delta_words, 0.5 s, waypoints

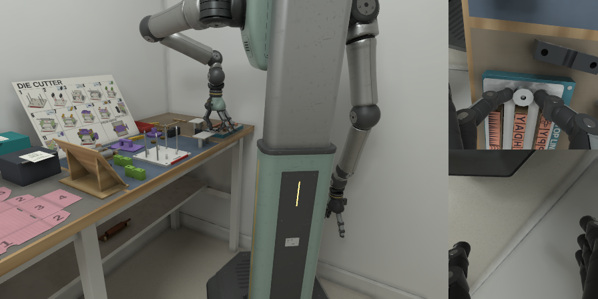R 529 774 1127, 5 100 1, -22 0 98, 126, tips 0 -75 145, 23 74 147, 0 74 147, -23 74 147. L -36 348 1263, -1 100 -1, -88 -1 47, 23, tips 0 22 144, 23 -92 138, 0 -19 146, -23 -93 137. Base. Camera 1207, 1 34 94, 100 -2 0

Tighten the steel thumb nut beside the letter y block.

R left 1 near 1 tipaway 0t500500500i500500500m500500500r500500500 L right 1 ccw 37 close 15t500491498i500493494m500514496r500494496 B501500500
